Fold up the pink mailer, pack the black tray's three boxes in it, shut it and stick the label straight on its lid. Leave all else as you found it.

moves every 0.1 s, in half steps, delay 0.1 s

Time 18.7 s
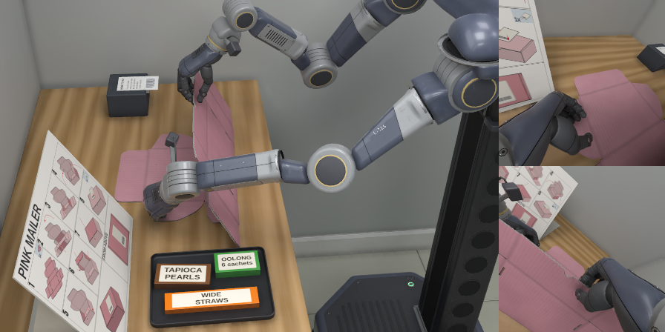C537 R472717607497600499401497487000t516544622i520556624m504555624r487554622l472556610e547719643 L453759561531570564594466492031t515476624i521431626m504430625r488430622l476427609e538701515

R605488519497504534500
R597500521499504531500t502521490i500484493
R584510522497504528500
R574516520498502525500
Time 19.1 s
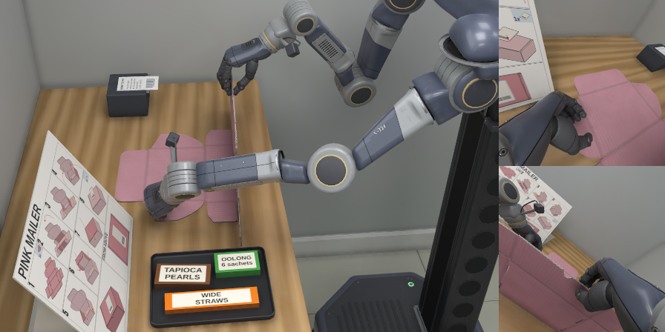C537 R493714609472596495405472487000t516544622i520556624m504555624r487554621l473555609e576731639 L454759562532569565593465491031t515476624i521431626m504430625r488430622l476427609e538701515

R566522517499504522500
R560526513498504521500 Ll494497500
R557528514498504521500e680452442
R557534514498504521500e678426472 L507502497
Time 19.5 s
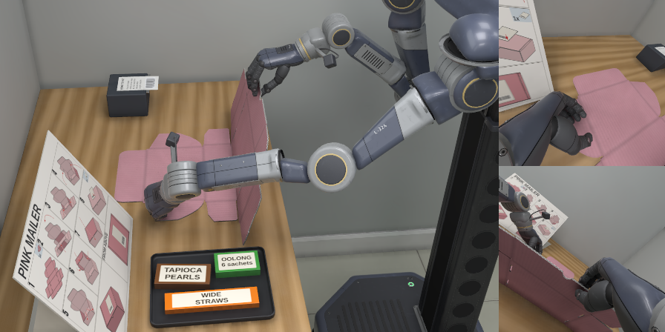C537 R507717611456590494411456489000t516543623i520555624m504555624r487554621l473554609e615727625 L454759562532569565593465491031t515476624i521431626m504430625r488430621l475427609e538701515

R558540514497502523500i500486494m500493497l499498499e666404505 L510490493
R560542513497502523500e644392528 L509478490
R561548510498502525500e616386536 L510470474498506501500t500509500i500491500m500492500r500492500l499493500
R566554510497502528500t502524489i500484493l501500500 L518470446493514505500t500517500i500483500m500484500r501487500l501486499
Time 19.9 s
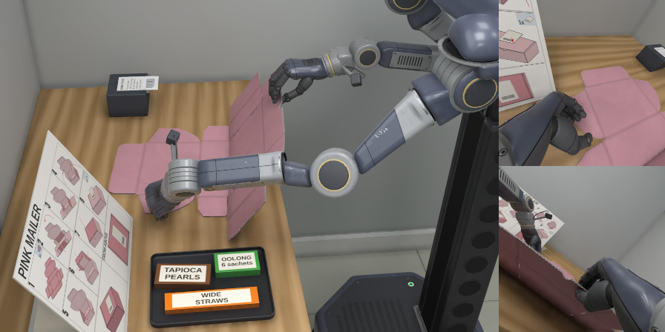C537 R521727613439579492422438490000t516543623i519555624m504554624r488551620l472552608e647705630 L456754557534571562593465489041t515481624i521425626m504425625r487424622l471419609e540702511

R569564509497502528500i501483493r501497498 L525472428491522509500t500524500i500476500m500481501r501480500l502482497
R569576507497502528500 L531470427491526510500t500524500i500478500m500477501r500478500l501482494
R565588508497500528500t501526488m500493497 L537468436490528511500t500525496i500475495m500473497r500479498l501485493
R556596508495500524500i496487494m500494497r500498499 L547470457488530512500t500521493i500477491m500476493r500475492l500480487e525508458
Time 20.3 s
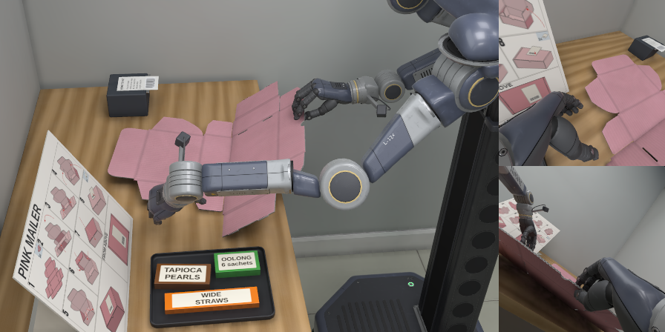C537 R534741615425566491435425492000t517541624i525554625m504553624r488551619l473553608e655692636 L462749542538577551592471475096t515509624i521398625m504398626r487399622l472399604e544703502

R543596507497500519500 L554470478488530512500t499517491i500483491m500486493
R530592504499500512500 L561468495490530511500t498510494m500490494r500488493
R519580503498500505500t501527486i498486493 L570466506490530511500t499505497r500495497l499497497
R510548502 L576466513487528510500t501502499
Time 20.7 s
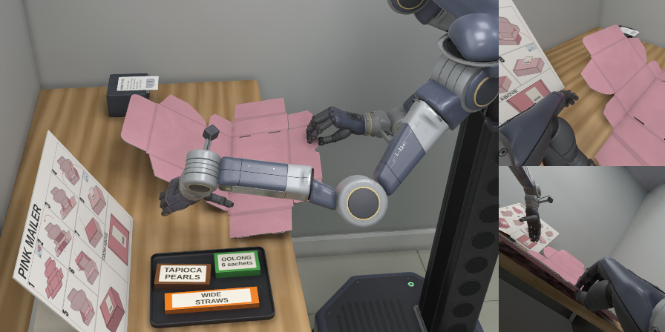C537 R540760616418557490444418493000t516541624i521554624m503555624r488552620l473553608e650700636 L476742539540585535587477457096t514525616i521381616m504381618r488380613l472384593e552707495

L577468516487528510500l500499499
R502504499 L574470520490530511500e530514484
L570474524490530511500
L560480526489530509500
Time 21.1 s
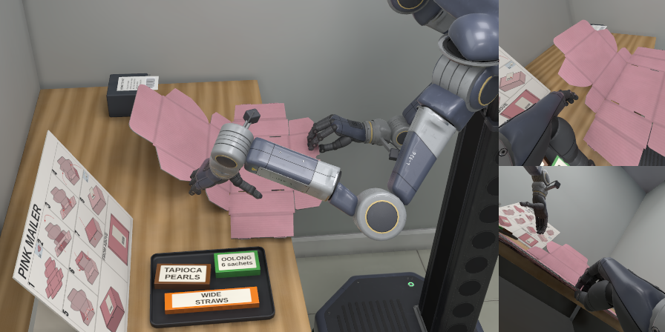C537 R541762616418557491444418493000t516541624i521554624m503555624r488552620l473553608e649701636 L492736543537591518578480441096t515526615i521381616m504380617r488379613l472383592e559711492

L548488529489530509500
L537496534490530511500
Rt501528486i499485494r500498499 L532502538488530512500
L528506544487528510500
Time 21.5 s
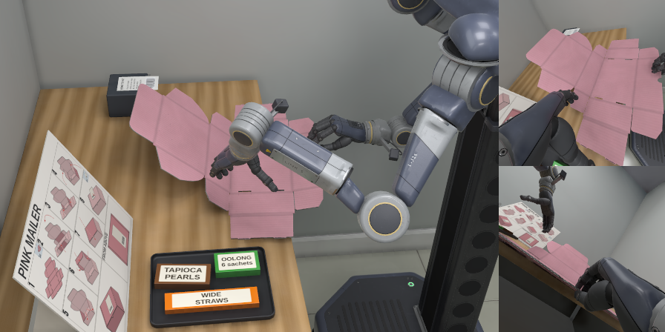C537 R541762616418557491444418493000t516541624i521554624m503555624r488552620l473553608e649701636 L500735549531595501564480426096t515526615i521381616m504380617r488379613l472383592e560712493

L528510549490528511500
L528516553490528511500
R501500502 L527520556488528512500
L525524557488530512500
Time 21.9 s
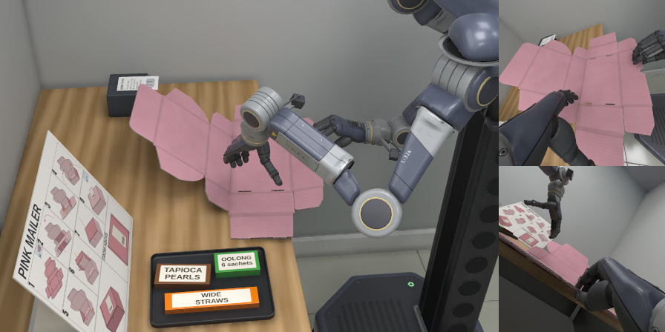C537 R541762616418557490444418493000t516541624i521555625m503555624r488553620l473553608e649701636 L506739562520597484546477414096t515526615i521381616m504380617r488379613l472383592e557713497

L523526558490528511500e482496519
L518530555490528513500e480494520
L515536554489528514500
Ri499485493r501499500 L508552553490524511500
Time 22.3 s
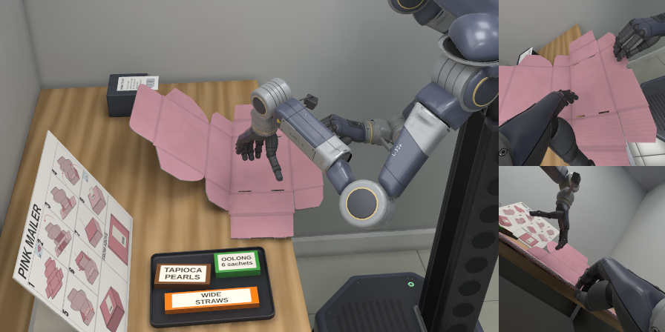C537 R541762616418557490444418493000t516541624i521555625m503555624r488553620l473553608e649701636 L509747574506596473529472408096t515526615i521381616m504380617r488379613l472383592e553712502

L502562549492520508500
L501542528
L501514508501504502500
hold
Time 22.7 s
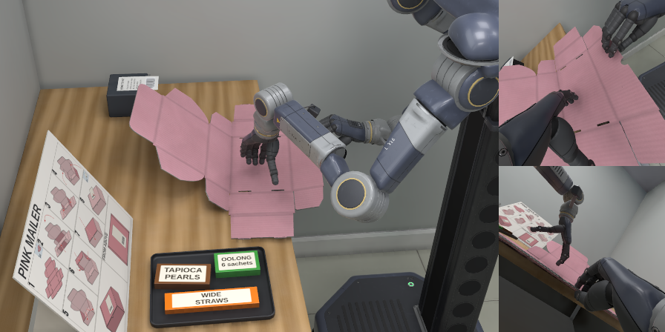C537 R541762616418557490444418493000t516541624i522554625m503555624r488553620l473553608e649701636 L509755579502595470523470407096t515526615i521381616m504380617r488379613l472383592e552713506

hold
L485522515501512502500
R502500499500500496500 L471546528500522500500
R500502500499500492500 L481548521500516500500
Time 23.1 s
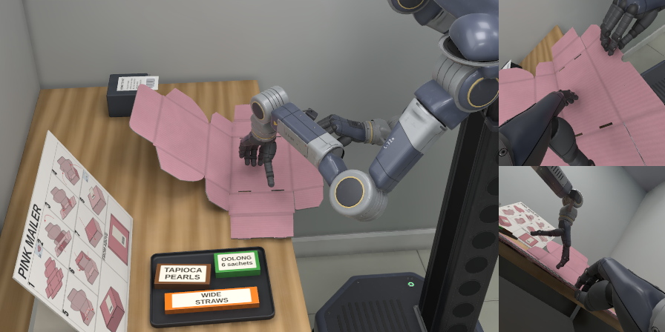C537 R541762616419558491442419493000t516541624i522554625m504555624r488553620l473553608e650701636 L505761583499596470514471405096t515526615i521381616m505382617r488379613l472383592e549712509

R498500501497502488500 L494536507
R493482499498502481500 L503528497
R484468498502500471500 L504526494493500499500m498493500
R480466500502498464500 Lm498492500
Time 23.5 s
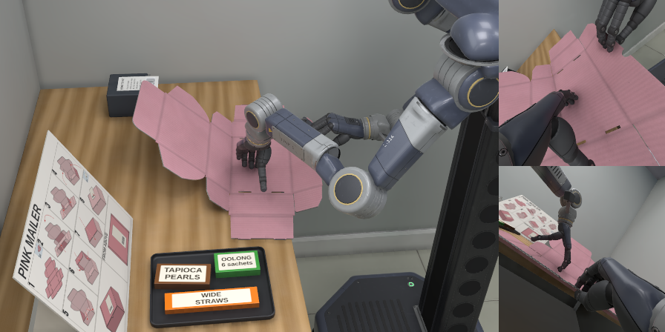C537 R539760616428569491431428494000t515541624i522554624m504554624r488553620l473553608e652697635 L504762584496597475513475404096t515526615i520381616m505385616r488379613l472383592e551713510

R478468499502500464500 Li501500500m498491500
R476472500503500466500 Lm498490500
R476476500503500466500 Lm497489500
R475478498503500466500 Lm497488500
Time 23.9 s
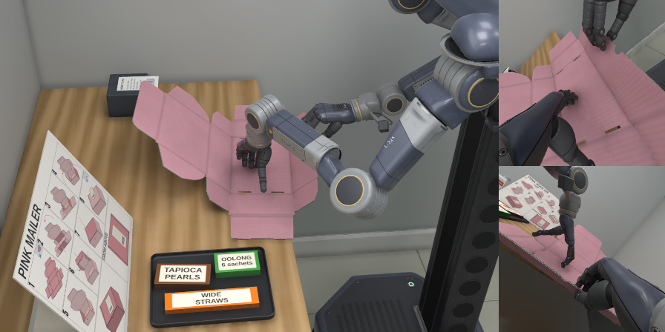C537 R536756616450586493414449493000t515541624i522554624m504553624r488553620l473553608e654695633 L504762584496597475513476404096t515526615i521381616m505385617r488379613l472383592e551713509

R473480499503500466500 Lm497487499
R471482500503500466500 Lm497485499
R469486499503500466500 Lm497484498
R466488497503500466500 Lm497483497
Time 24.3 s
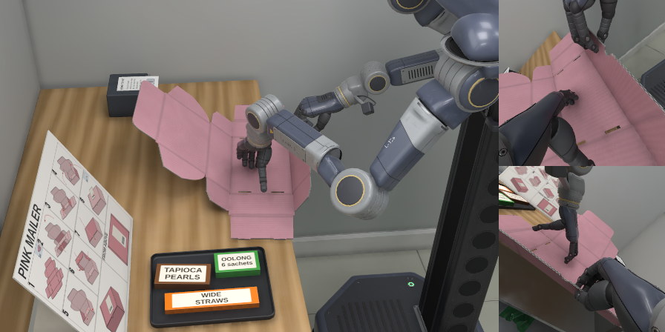C537 R532753616474596495404474492000t515541624i522554624m504553624r488552620l473553608e647705628 L504762584496597475513476404096t515526615i521381616m504385618r488379613l472383592e551713509

R464490498502502464500 Lm497483496
R462494499502504464500 Lm497482496
R460498498504504465500t503529486i497485493r499500500 Lm497482495
R460502498504504465500
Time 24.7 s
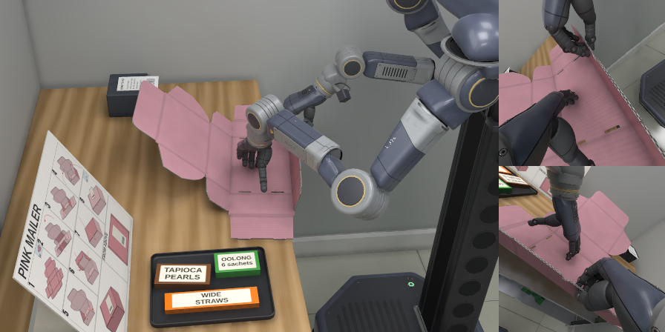C537 R527752616500600498400500494000t515541624i521554624m504553624r488553620l473553608e626723626 L504762583495597475513476404096t515526615i521381616m504384618r488379613l472383592e551713509

R461506500502504464500 Lm497481495
R460510503502504464500i502484492m501494497r500498500 Lm497481494
R458514503502504464500
R457522502502504464500
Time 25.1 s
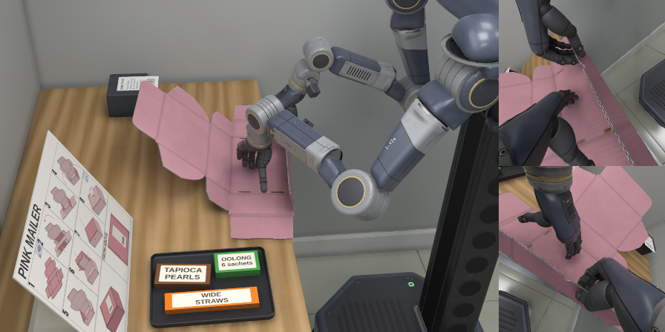C537 R519753616530595499405530499000t515541624i526552624m504553624r487553621l474553608e598732632 L504762583496597475513476404096t515526615i521381616m504380616r488379613l472383592e551713509

R456528500502502464500t503529485i494488494r501497499 Lm497482494
R458538499502500464500
R465538500500500471500t502523490i496491496m500496498r500497499 Lm497486496
R495508502500502496500t502507498i503495498m500498499r500498499l501497499
